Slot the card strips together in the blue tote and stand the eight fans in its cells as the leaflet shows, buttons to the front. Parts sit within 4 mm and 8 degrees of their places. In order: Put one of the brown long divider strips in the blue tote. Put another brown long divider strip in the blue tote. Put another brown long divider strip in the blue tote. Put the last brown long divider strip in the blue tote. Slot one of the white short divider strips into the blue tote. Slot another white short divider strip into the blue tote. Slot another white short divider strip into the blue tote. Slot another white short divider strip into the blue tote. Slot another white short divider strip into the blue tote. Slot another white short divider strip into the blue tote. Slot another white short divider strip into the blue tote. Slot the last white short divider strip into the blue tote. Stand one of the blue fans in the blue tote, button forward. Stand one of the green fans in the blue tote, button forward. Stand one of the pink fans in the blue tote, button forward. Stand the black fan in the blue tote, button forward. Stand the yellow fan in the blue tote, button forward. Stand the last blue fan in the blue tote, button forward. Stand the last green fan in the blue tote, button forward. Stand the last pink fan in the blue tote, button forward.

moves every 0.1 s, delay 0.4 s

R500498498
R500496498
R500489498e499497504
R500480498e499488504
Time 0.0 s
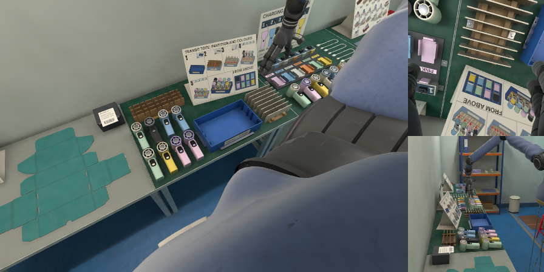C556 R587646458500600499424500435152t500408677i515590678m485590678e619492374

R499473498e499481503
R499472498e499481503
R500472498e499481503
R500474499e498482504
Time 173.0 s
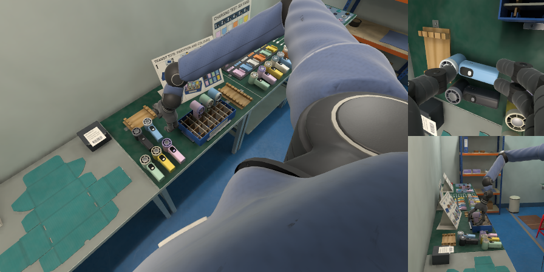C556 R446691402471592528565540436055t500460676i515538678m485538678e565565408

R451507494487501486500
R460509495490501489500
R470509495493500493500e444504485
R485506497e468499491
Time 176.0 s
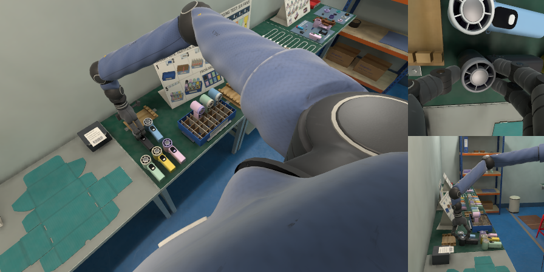C556 R409710399510599490570485430042t500468675i515533677m485533677e495573401

R501489499
R503477499501500501500
R509462500504500505500
R517454501507500508500e546469518
R527453502510501512500e558465519
R533458502512501514500e570470516
R536464504512501515500
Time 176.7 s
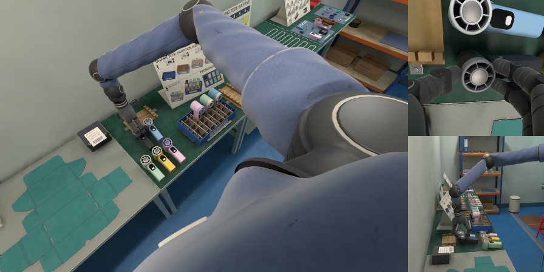C556 R410706399510599490570486430042t500468676i515532678m485532677e498570402

R538472504512501515500
R538475505513501516500
R540480504513501516500
R540483504513501516500
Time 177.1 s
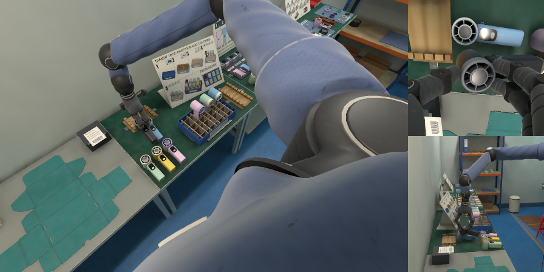C556 R419687401494600505570508429042t500468676i515532678m485532677e522556410

R540486504513501516500e585509484
R537488503512501515500
R535491503511501514500
R534493504511501513500
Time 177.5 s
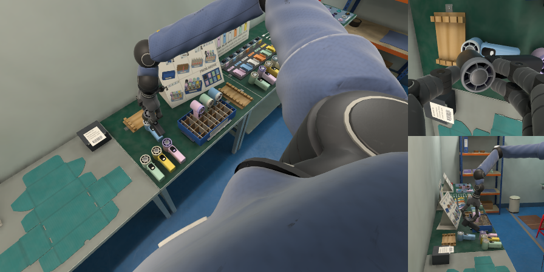C556 R434677404472593524564537432042t500468676i515532678m485532677e555553411

R534495505511501513500
R533496504510501513500
R533497504510500513500
R533498504510500512500e541509474
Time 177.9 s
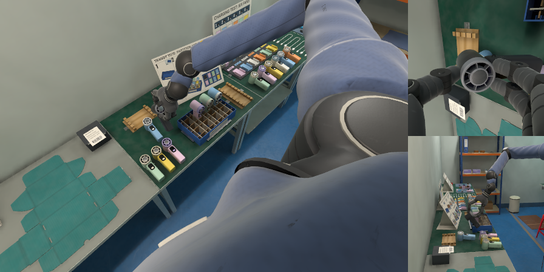C556 R449671407454579540552560440042t500468675i515532678m485532677e586557404

R535501506510500512500
R538504507511500513500
R540508507511500513500
R534513505510501511500
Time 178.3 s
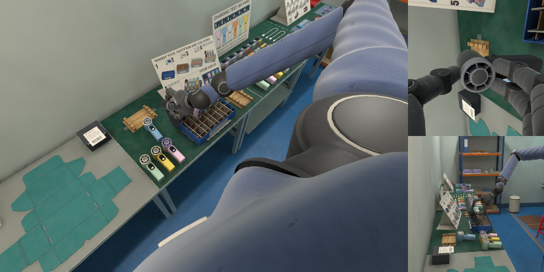C556 R462669409443564551540576448042t500468675i515532678m485532677e610562392

R523515503508501508500
R510512501505500505500
R502504500
R499499498
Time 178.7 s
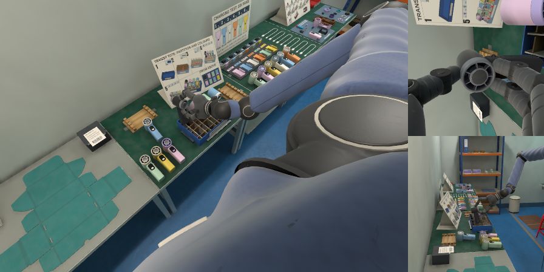C556 R477671413434547559526587459042t500468675i515532678m485532677e623566383

hold
hold
R500499499
R499503499500502500500
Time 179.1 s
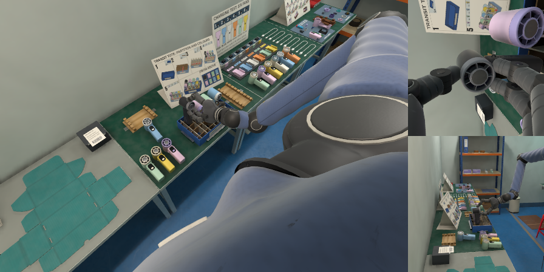C556 R483676414431538562519592465042t500468675i515532678m485532677e622571383

R498507500
R498507501500502499500
R499504502
R500502501501500500500
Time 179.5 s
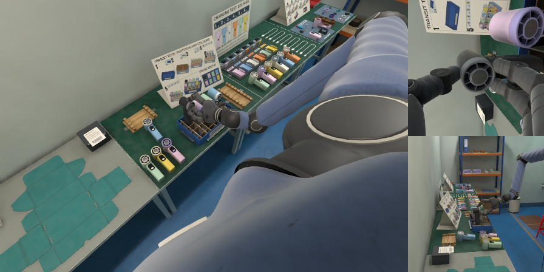C556 R483676414431537562519592465042t500468675i515532678m485532677e622571383

R501502499502500500500
R500505494505500500500e489510505
R499508488509500500500
R499515485511500500500
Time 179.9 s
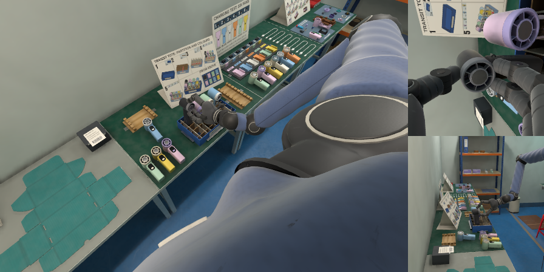C556 R483679415433538564519592464042t500468675i515532678m485532677e620573384

R500521485511500501500
R500522489508500501500
R500520494e493525495
R500516498501501500500
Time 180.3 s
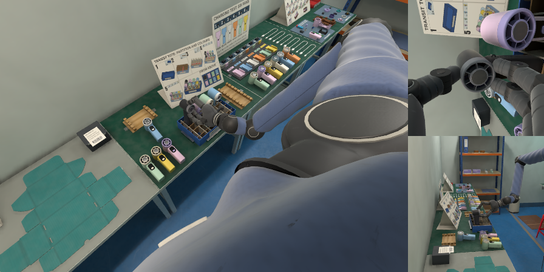C556 R483681414433534566519594471042t500468675i515532678m485532677e615578386

R501512498
R499505498
hold
hold
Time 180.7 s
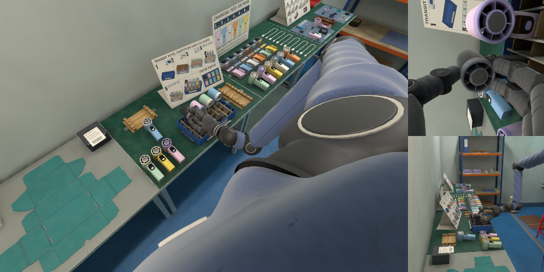C556 R483690410432526569518596481042t500468675i515532678m485532677e609591386

Rt500522493i500483495m500483496
R500498499500500500500
hold
hold
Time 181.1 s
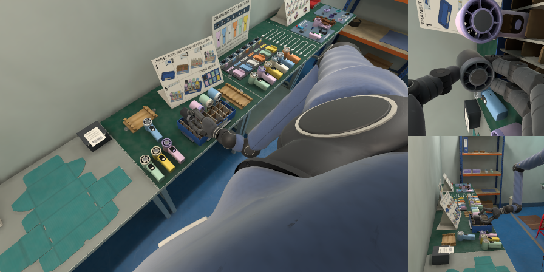C556 R483694410433526569518596481042t500467676i515532678m485532677e607594386

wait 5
Rt500521494i500484496m500484496
Rt500510497i500492498m500492498
Rt500499500i500501500m500500501
Rt500498500i500502500m500502500
Rt500497500i500503500m500503500
Rt500497500i500503500m500504500
Rt500497500i500503500
Ri500503500m500503500
Rt500498500
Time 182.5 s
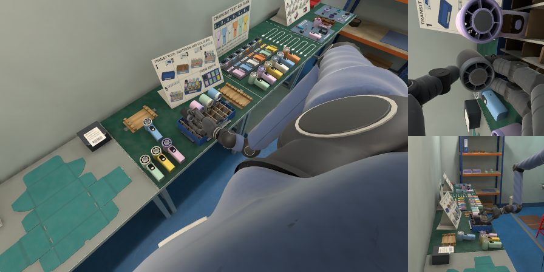C556 R483694410433526569518596481045t500465676i515533678m485533678e608594385

Ri500502500
Rt500498501m500501500
R502498496
R506498492
R504495486497500498500
R496491481494500494500
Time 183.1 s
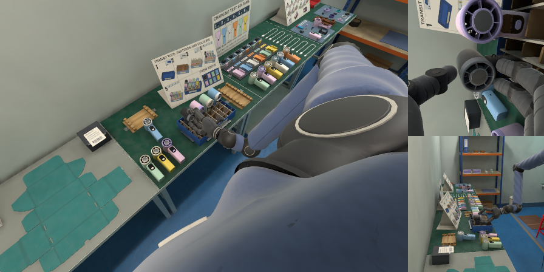C556 R483694410433526569518596481054t500461676i515538678m485538678e608594385

R484489477489500489500
R474491473485499485500
R473493475485499485500e499471511
R480495481487499487500
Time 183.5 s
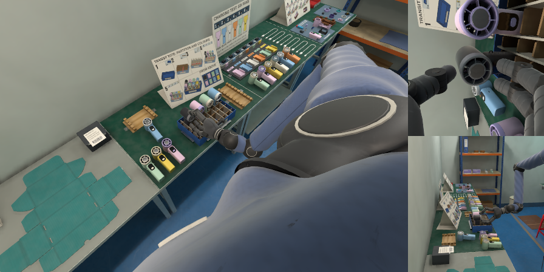C556 R484693406433530568520596478056t500460677i515538678m485538678e609593385

R485496486489499489500
R486497488490499490500
R486497488490500490500
R486497489490500490500e485477514
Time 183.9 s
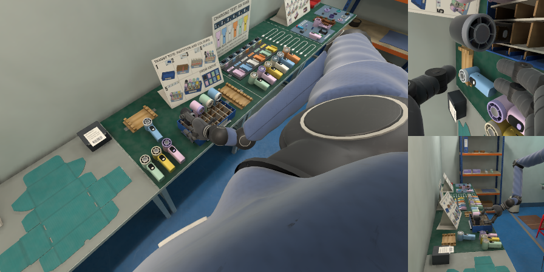C556 R475691397441554560537584462056t500460677i515538678m485538678e610585388

R487498489490499491500e476474518
R487498490490499491500e468475520
R487498491490500490500e461476523
R488498491490500490500e452474523
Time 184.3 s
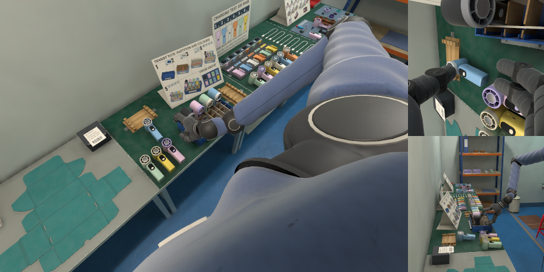C556 R469690391449569552548573451056t500460677i515538678m485538678e606578391

R486499490489500488500
R483499488488500487500
R482499488488501486500
R479500486486501484500
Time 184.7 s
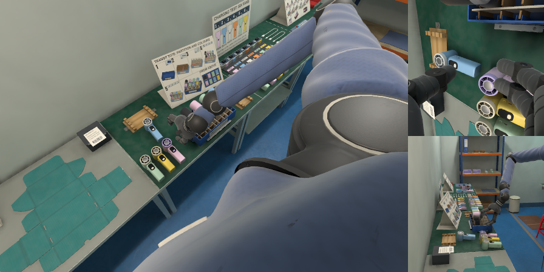C556 R464690387457580542556560443056t500460677i515538678m485538678e594569399

R474501483483500482500e421484513
R469502480482500480500
R466504478481501479500
R466507477482501480500
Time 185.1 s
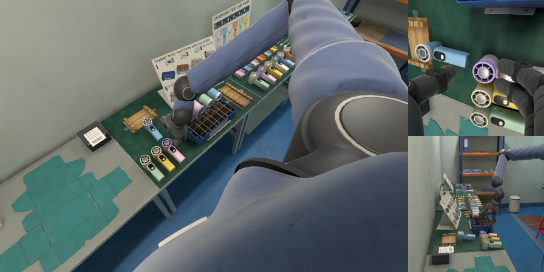C556 R458691382470591528565541436056t500460677i515539678m485538678e572562407

R471511479485500483500
R480511484489500488500
R490507491494500494500
hold
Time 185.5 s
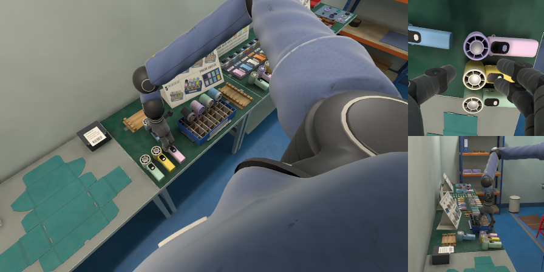C556 R447693373496600503571505430056t500460677i515539678m485538678e541557411

hold
hold
R499510500e497504499
R498522501
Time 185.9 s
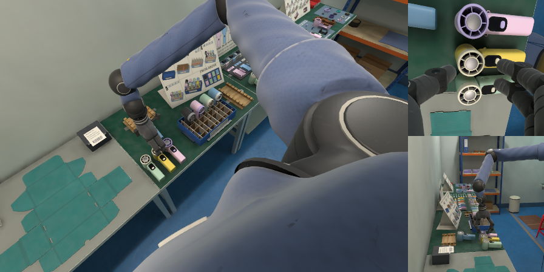C556 R441697368510599490571486431056t500460677i515539678m485538678e522561410

R498525501
R498521501
R498514501
R499509500
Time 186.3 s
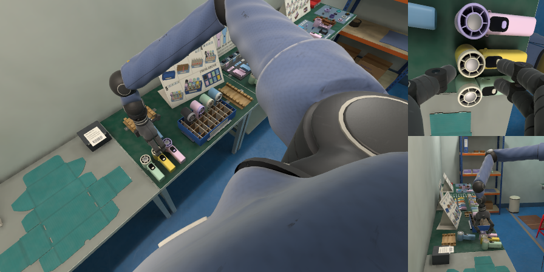C556 R440700368510599490571486431056t500460677i515539678m485538678e520561410

hold
hold
hold
Rt500509500i500492500m500492500
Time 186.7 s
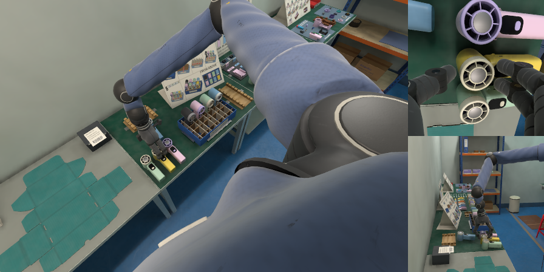C556 R440709369510599490571486431056t500460677i515539678m485538678e518567408

Rt500503500i500498500m500498500
Rt500510498i500492499m500492499
Rt500506500i500495500m500495500
Rt500501500i500499500
Rt500506499i500495499m500495499
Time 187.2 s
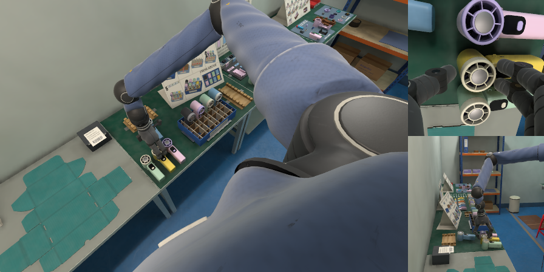C556 R440709369510599490571486431053t500462677i515537678m485537678e518568408

Rt500515495i500488497m500489497
Rt500524492i500482495m500482495
Rt500523492
Rt500524492i500481495m500482495
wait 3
